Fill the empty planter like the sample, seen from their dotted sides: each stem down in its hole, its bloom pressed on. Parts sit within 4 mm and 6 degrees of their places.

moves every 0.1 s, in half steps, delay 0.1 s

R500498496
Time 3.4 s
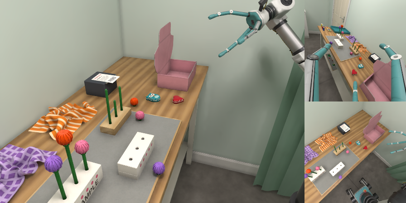C531 R567562474414535462464512593175t500404700i583548700m417548700e673602459

R489498493t500506500i495497500m505497500
R471500486500500502500t500512500i490494500m510494500
R442502478500500504500t500512500i490494500m510494500
R412504468498500506500t500511500i491495500m509495500
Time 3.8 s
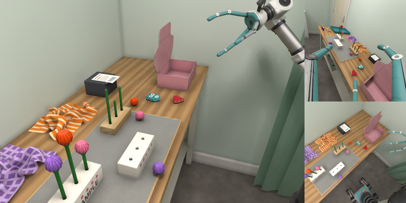C531 R564562473414534462464512593160t500413700i575543700m425543700e673602459

R391506462499500508500t500511500i490495500m510495500
R381508456499500508500t500511500i490495500m510495500
R378508454t500511500i491495500m509495500e472478536
R376508455498500506500t500511500i491494500m509494500e471466542
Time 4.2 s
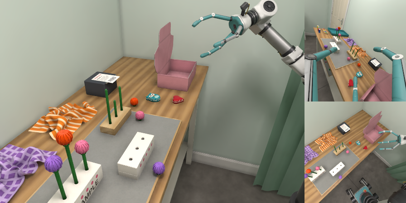C531 R545564466413531461463512592132t500428700i563537700m437537700e668601463

R376510455500500504500t500511500i491494500m509494500
R374512455t500511500i490494500m510494500
R385510456502500500500t500511500i490494500m510494500
R399510461504500498500t500511500i490494500m510494500
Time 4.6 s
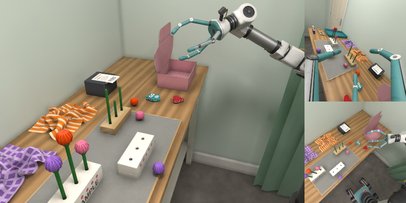C531 R522566458413529461462511592104t500442700i551529700m449529700e662592473

R411508466504500496500t500512500i490494500m510494500
R422508471504500494500t500512500i490494500m510494500e447442542
R430508475505500492500t500512500i490494500m510494500e430482531
R436508476505500490500t500512500i489494500m511494500e417518522
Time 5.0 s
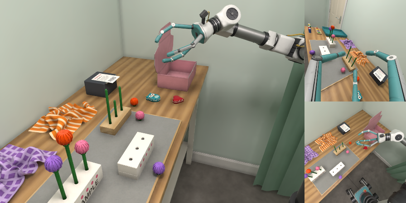C531 R507569453414533461462511592074t500458700i539522700m461522700e653578483

R436508474505500490500t500512500i489494500m511494500e405540515
R428510469507500483500t500513500i489494500m511494500e378546511
R415512464512500475500t500513500i489494500m511494500e348534509
R407512460516502469500t500506500i490494500m510494500e332508506
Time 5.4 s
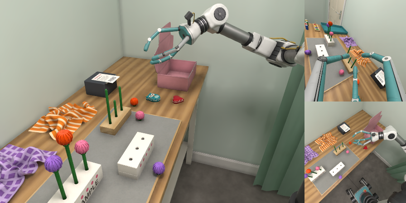C531 R493572448418544462463510592038t500476700i523513700m477513700e628584486

R411514460517504463500t500504500i495497500m505497500e338476505
R423512463517504461500t500504499i497498499m503498499e354450502
R436510468517504459500t500502500i499499500m501499500
R446510474517504459500
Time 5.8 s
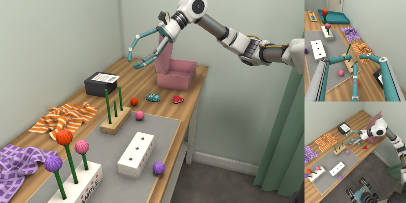C531 R480576442429562468466509594026t500482699i517510699m483510699e606581486

R452510475517506459500
R456508475517506459500
R460508477517506459500
R462508479517506459500
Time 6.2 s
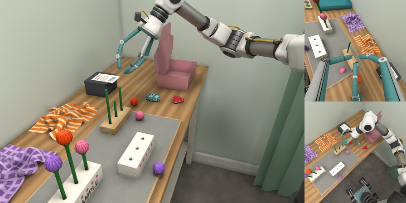C531 R472580439447581477471508595026t500481700i517509700m483509700e583570483

R467508480517506459500
R468508478517506459500
R468508478517506459500e412426442
R471508480517506459500e419420438
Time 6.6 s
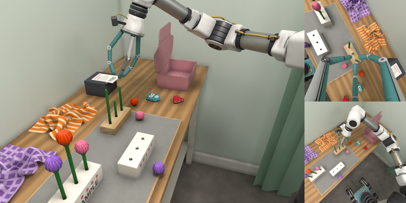C531 R468583436469594487476505597026t500481700i517509700m483509700e565559474

R473506484515506461500e425422433
R477506486514506465500e437430434
R481506487512504471500e445440438
R485506489509504479500e460454451
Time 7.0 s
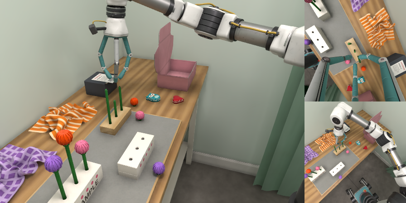C531 R464585434493600497480502598026t500481700i517509700m483509700e551545462

R485506489505502488500e475472464
R487508489e484486477
R489506491
R493504492
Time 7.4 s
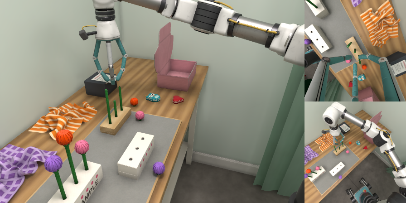C531 R462586433501600500481500598026t500481700i517509700m483509700e545538455

hold
hold
hold
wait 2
R502498496
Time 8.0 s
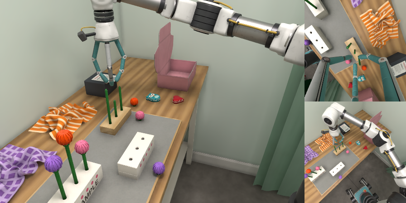C531 R461587433500600500481500598026t500481700i517509700m483509700e545538454

R502496494
hold
hold
R502496496
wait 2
R504516498
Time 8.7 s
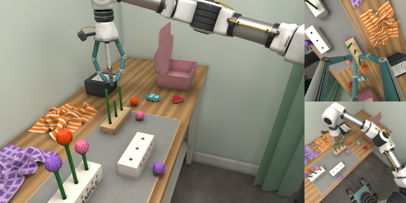C531 R461587432500600500481500598026t500481700i517509700m483509700e545538454

R504538498
R504568498
R504586498t500504500i497499500m503499500
R502594498t500504498i495497498m505497498
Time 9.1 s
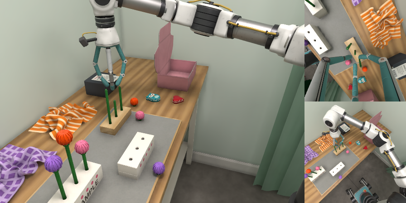C531 R462593432500600500481500598026t500481700i517509700m483509700e545541455

R502590498t500508497i489494496m511494496
R502576498t500502500i497499500m503499500
R502560496t500502500i498499500m502499500
R502542496t500497502i503502502m497502502
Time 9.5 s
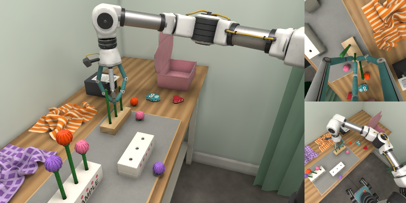C531 R462609433500600500481500598008t500488698i509505697m491505697e546550458

R502528496t500503501i498499501m502499501
R502512498
Rt500505500i497498500m503498500
Rt500505500i496497500m504497500
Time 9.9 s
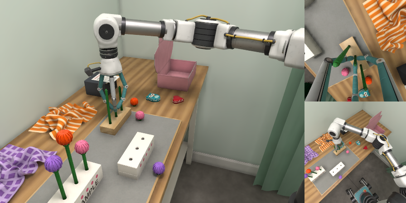C531 R462615432500600500481500598008t500489700i509505699m491505699e547553458

Rt500501500
Rt500504498i495497498m505497498
Rt500509496i489494495m511494495
Rt500513494i485492492m515492492
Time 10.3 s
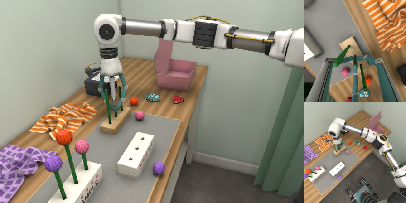C531 R462615432500600500481500598006t500490700i508504700m492504700e547553458

Rt500512495
Ri486491493m514491493
hold
hold
R500478496
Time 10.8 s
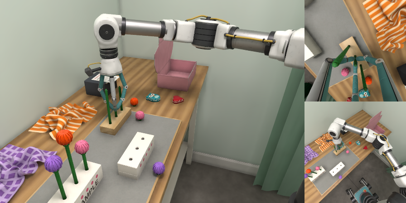C531 R462615432500600500481500598003t500492698i507505699m493505699e547553458

R502456496
R508424495
R517408491
R544412469
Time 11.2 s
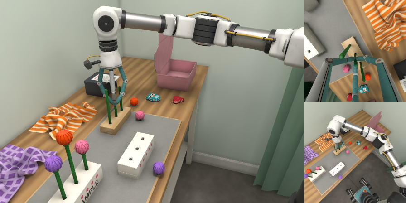C531 R462607432500600500481500598003t500492698i507504699m493505699e547550458

R570432445502500500500e528470528
R587454424e532470532
R588468410502500500500e526458522
R583480400e517468513
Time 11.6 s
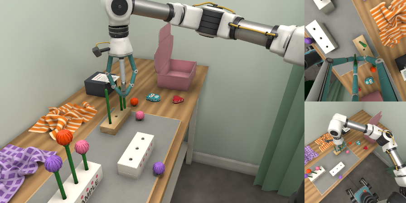C531 R474596423499600501481499598003t500492698i507504699m493505699e551544462

R579486394502500498500e506478502
R571496395
R559504398
R540514413500500500500
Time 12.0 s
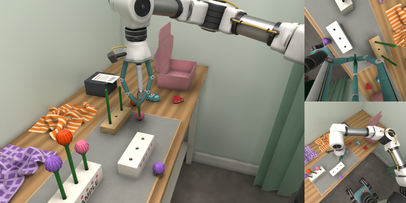C531 R488594405499600502481498598003t500492698i507504699m493505699e553538463

R521520430
R505522456
R494518476
R491512491
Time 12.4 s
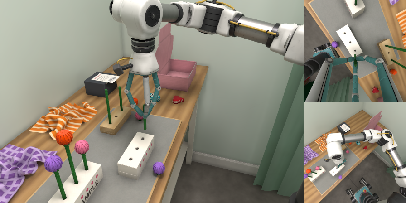C531 R491598394499600502481498598003t500492698i507504699m493505699e548540459

R494506496
hold
Rt500510497i485491494
R500498498
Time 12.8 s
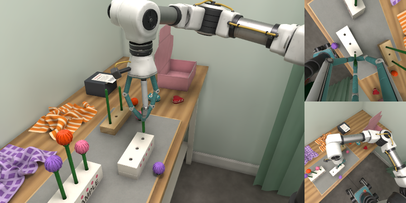C531 R490599394499600502481498598003t500492698i507504699m493505699e548541458

hold
hold
R498508496
R496518494
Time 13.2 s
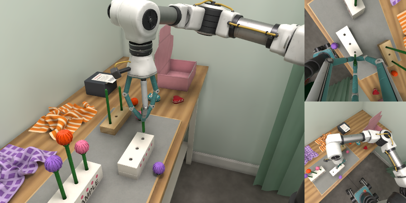C531 R490599394499600502481498598004t500491699i507504699m493504699e548541458

R496524494
R498524494
R500522496
R502518498
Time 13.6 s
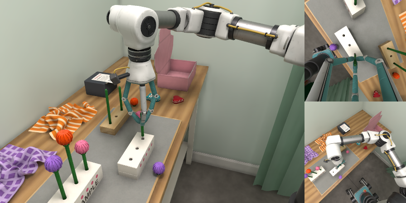C531 R489603393499600502481498598004t500491699i507504699m493504699e547543458

R502516498
R502514498
hold
hold
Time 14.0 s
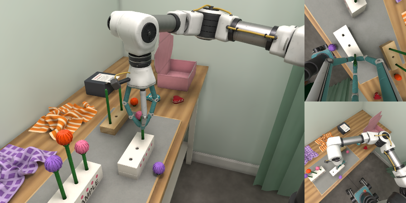C531 R490607393499600502481498598004t500491699i507504699m493504699e547545458

hold
hold
R500510498
R500522498
R502530498
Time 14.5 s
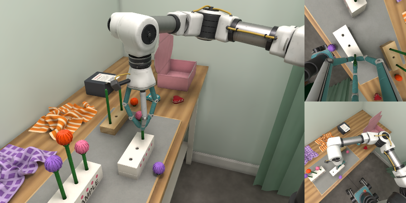C531 R489609393499600502481498598004t500491699i507504699m493504699e547546459

R502528498t500508497i489493495m511493495
R502520498t500503499i496498499m504498499
R500512496t500499500i501500500m499500500
Rt500499500i501501500m499501500
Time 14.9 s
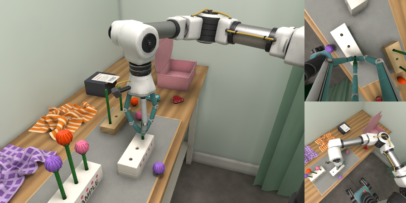C531 R490613393499600502481498598005t500491699i507505699m492505699e548548459

Rt500498500i501501500m499501500
Rt500498500i502501500m498501500
Rt500497500i502501500m497501500
Ri503501500m498501500
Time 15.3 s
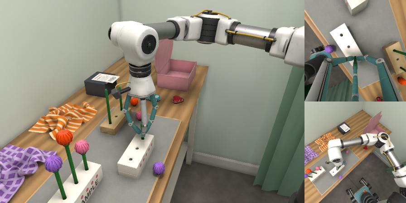C531 R489613393499600502481498598010t500488699i509506699m490506699e547548459

R502498498t500498500i502501500m498501500
Ri502501500
hold
hold
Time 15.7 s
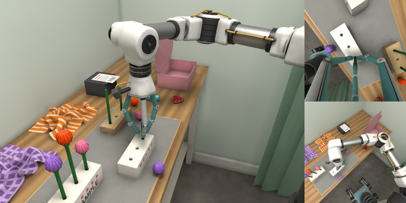C531 R489613393499600502481498598015t500486699i512507699m488507699e548548459

hold
hold
R502480498
R502460498t500496500i503502500m497502500
R500428496i504502500m496502500
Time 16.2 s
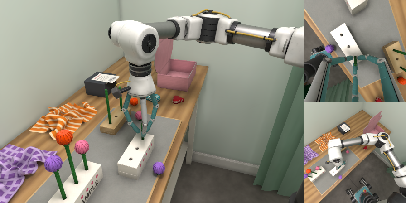C531 R490612393499600502481498598016t500486699i513507699m488507699e548548459

R498408502i503501500m497502500
R486406527t500498500i502501500m498501500
R474418558
R462440585
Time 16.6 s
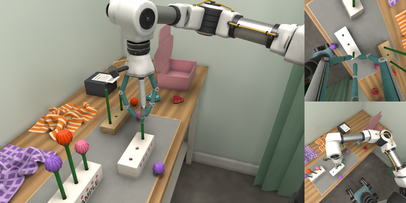C531 R488597396499600502481498598024t500481699i516509699m484509699e548541458

R455458599498500498500
R451474606
R449482608
R449488608
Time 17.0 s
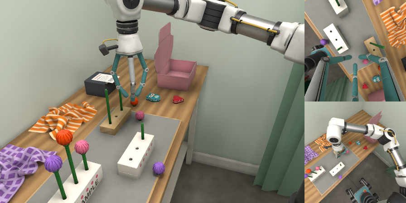C531 R480590414500600501481500598025t500481699i517510699m483509699e551537461

R451492608500500502500
R453498604
R459504595
R465510575
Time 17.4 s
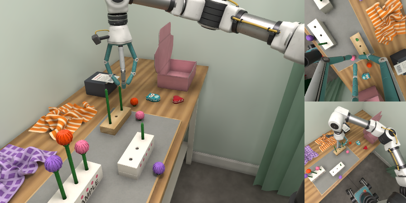C531 R471589433500600500481500598025t500481699i517510699m483509699e553537463

R474514556
R482516535
R491514519
R496510506
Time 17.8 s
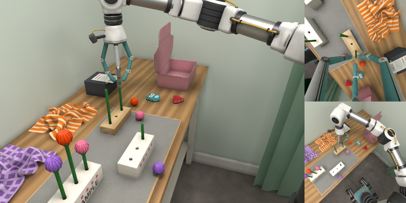C531 R466592443500600500481500598025t500481699i517510699m483509699e552537462

R500506500500500500500
hold
hold
hold
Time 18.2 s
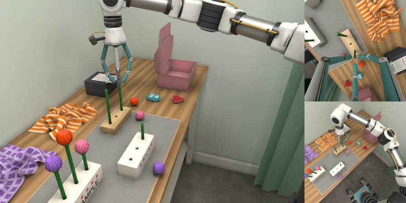C531 R466593444500600500481500598025t500481699i517510699m483509699e552538462

R500512496
R500528496t500502500i498499500m502499500
R502552496i497499499
R502568498t500506499i492495498m508496498
R502572498t500502500i498499500m502499500
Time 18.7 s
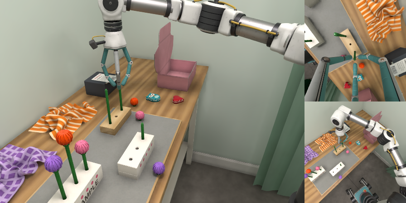C531 R465598444500600500481500598022t500482699i515509699m485509699e552541463

R502568498t500503499i496498499m504498499
R502556496t500500501i501501501m499500501
R502546496t500501500i498499500m502499500
R502530496t500505499i494496498m507496498
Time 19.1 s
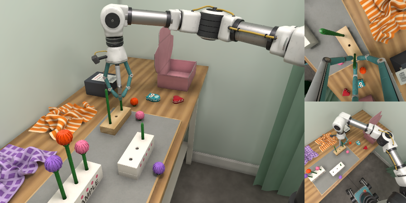C531 R466611444500600500481500598013t500486699i511507698m489506698e552547464

R502520496t500503501i498498501m503499501
R502510498t500503501i498499501m502499501
Rt500499500i500500501m500499500
Rt500504498i493496497m507496497
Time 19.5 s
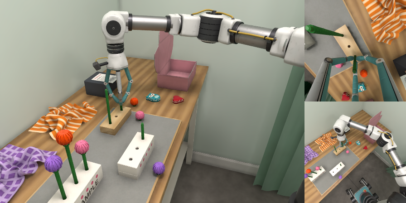C531 R466615444500600500481500598008t500489700i509505699m492505699e553549464

Rt500509496i488493494m512493494
Rt500510496i488493494m512493494
R500494496
R500476496
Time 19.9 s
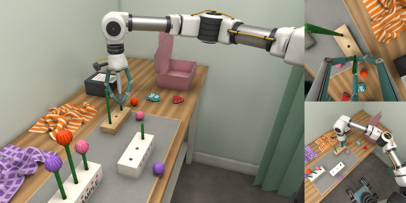C531 R466616444500600500481500598004t500490698i507504698m494504698e553550464

R502454496t500508497
R502420494
R505400486
R511400453t500510497i493491496m508494497
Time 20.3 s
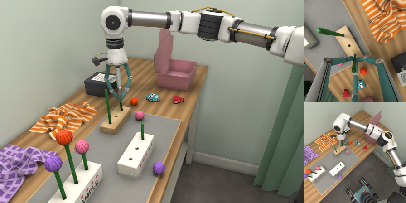C531 R466609444500600500481500598003t500489698i505505697m495503697e552546464

R518418417t500506498i499493499m502497500
R524442390500500500500m500498500
R527458378m503498499
R529474372498500502500i498492498
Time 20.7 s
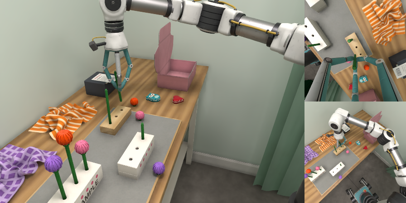C531 R468594432500600500481500598002t500489698i506505698m497502697e551539462

R531482369
R531488369
R531492369496500500500
R531498369
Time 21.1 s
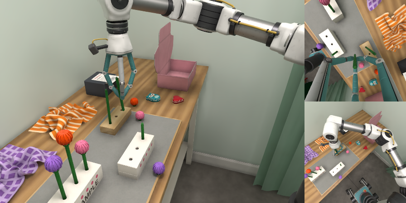C531 R473590410498600499481500598002t500489698i507504698m498502697e547538457

R531506371t500507498i494493497m504498498
R529514374498500502500
R526520382
R521526402
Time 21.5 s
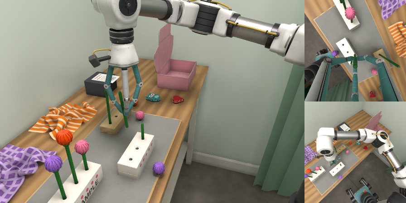C531 R479591387498600498481501598002t500489698i508504698m498501696e542538450

R517530427e480510471
R511528453
R508524473498500500500
R505516488
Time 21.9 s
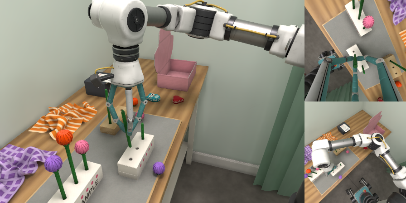C531 R482597373497600498481502598002t500489698i508504698m498501696e537539444

R502510494
R500504498
hold
hold
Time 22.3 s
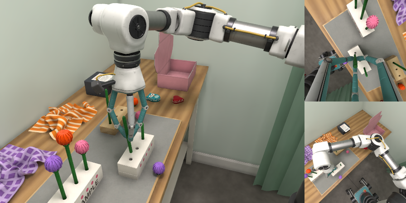C531 R482599371497600497481502598002t500489698i508504698m498501696e537541443

hold
R504508502495500508500
R506516504491500517500
R508522503491500517500
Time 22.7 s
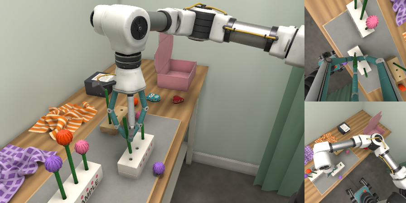C531 R482600372495600495481503598002t500489698i508504698m498501696e538541444

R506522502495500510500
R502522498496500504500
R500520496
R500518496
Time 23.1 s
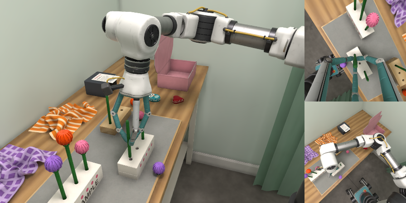C531 R483604372488599492481506598002t500489698i508504698m498501696e541545450

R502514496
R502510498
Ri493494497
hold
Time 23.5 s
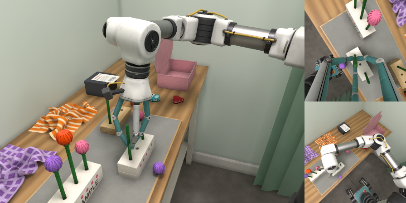C531 R483607372488599491481506598002t500489698i508504698m498501696e541547451

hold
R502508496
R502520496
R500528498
